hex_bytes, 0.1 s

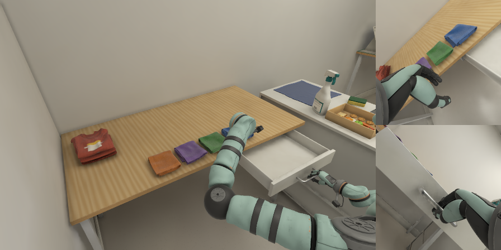R 568 829 750, -32 75 58, -36 -67 65, 0, tips 13 43 101, 17 47 105, 4 41 103. L 173 617 709, 19 97 -13, 48 -21 -85, 38, tips 13 -14 104, 17 -64 105, 4 -65 105. Base. Camera 1523, -2 55 84, 100 4 0

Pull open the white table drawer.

7FB7E87EA800800800FF4800800800800800800800800800800800800800800800890800800800800800800800800800800800800
